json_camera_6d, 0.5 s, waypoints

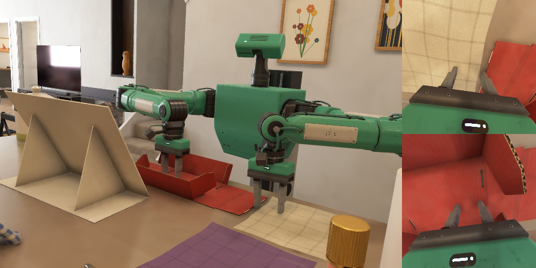R -98 130 1092, -6 98 20, -81 -16 57, 44. L 179 187 876, -1 99 16, -80 -10 59, 55. Base. Camera 1286, 6 -98 -20
{"right": {"position": [-0.098, 0.130, 1.092], "rotation": [-0.588, 0.128, -0.799, -0.807, -0.161, 0.569], "gripper": 0.044}, "left": {"position": [0.179, 0.187, 0.876], "rotation": [-0.600, 0.119, -0.791, -0.800, -0.103, 0.592], "gripper": 0.055}, "base": [0.000, 0.000, 0.000]}

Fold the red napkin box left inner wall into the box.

{"right": {"position": [-0.100, 0.146, 1.094], "rotation": [-0.589, 0.131, -0.797, -0.806, -0.159, 0.570], "gripper": 0.044}, "left": {"position": [0.177, 0.189, 0.878], "rotation": [-0.600, 0.124, -0.790, -0.800, -0.110, 0.590], "gripper": 0.055}, "base": [0.000, 0.000, 0.000]}
